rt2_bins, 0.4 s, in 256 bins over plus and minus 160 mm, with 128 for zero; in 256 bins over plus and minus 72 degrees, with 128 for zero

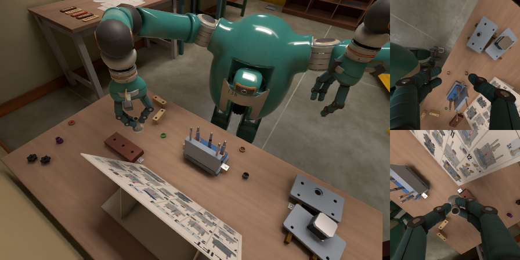R 536 -272 268, 1 1 -100, 60 -80 0, 8, tips 0 -15 145, 12 9 146, -12 12 146. L 319 225 333, 0 0 -100, 98 21 -1, 50, tips 0 34 146, 12 -33 147, -12 -33 146. Base. Camera 851 4 682, -63 -19 -75, -34 94 6

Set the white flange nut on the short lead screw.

0 114 147 131 128 128 150 255 128 128 128 128 128 128 128 128 128 128 128 128 128 128 128 155 128 128 128 128 128 128 128 128 128 128 128 128
